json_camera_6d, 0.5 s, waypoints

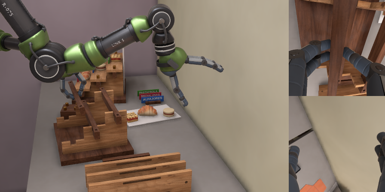R 169 -34 1116, 76 60 25, 65 -71 -27, 126, tips 0 -75 146, 12 74 147, -12 74 147. L -281 -7 1517, 22 89 41, 92 -32 21, 14, tips 0 15 145, 12 -15 147, -12 -16 146. Base. Camera 753, 0 -93 -37
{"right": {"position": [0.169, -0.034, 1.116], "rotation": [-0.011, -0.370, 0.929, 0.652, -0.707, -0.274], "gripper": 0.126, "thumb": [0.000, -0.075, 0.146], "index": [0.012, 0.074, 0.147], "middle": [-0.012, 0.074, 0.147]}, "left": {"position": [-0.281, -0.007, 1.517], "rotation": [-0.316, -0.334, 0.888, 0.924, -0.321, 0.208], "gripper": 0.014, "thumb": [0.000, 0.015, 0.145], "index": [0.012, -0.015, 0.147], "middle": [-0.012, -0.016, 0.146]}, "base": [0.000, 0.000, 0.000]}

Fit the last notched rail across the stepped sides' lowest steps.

{"right": {"position": [0.170, -0.033, 1.115], "rotation": [-0.011, -0.371, 0.929, 0.653, -0.706, -0.274], "gripper": 0.126, "thumb": [0.000, -0.075, 0.146], "index": [0.012, 0.074, 0.147], "middle": [-0.012, 0.074, 0.147]}, "left": {"position": [-0.305, 0.090, 1.503], "rotation": [-0.295, -0.347, 0.890, 0.955, -0.079, 0.286], "gripper": 0.000, "thumb": [0.000, -0.005, 0.136], "index": [0.012, 0.003, 0.139], "middle": [-0.012, 0.002, 0.138]}, "base": [0.000, 0.000, 0.000]}
